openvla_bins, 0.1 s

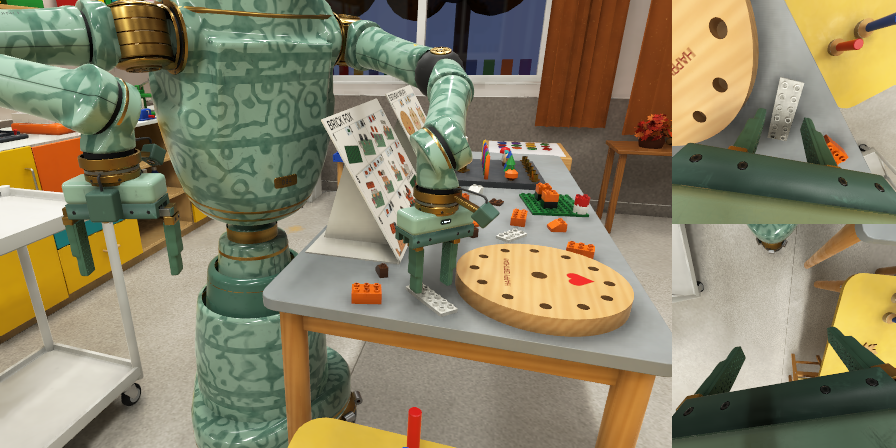R -275 55 602, 1 93 36, 100 -1 -1, 110. L 150 89 707, 1 93 35, -91 16 -39, 47. Base. Camera 1110, -1 -94 -35

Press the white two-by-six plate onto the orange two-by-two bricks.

128 128 128 128 128 128 255 128 133 130 128 128 128 110 128 128 128
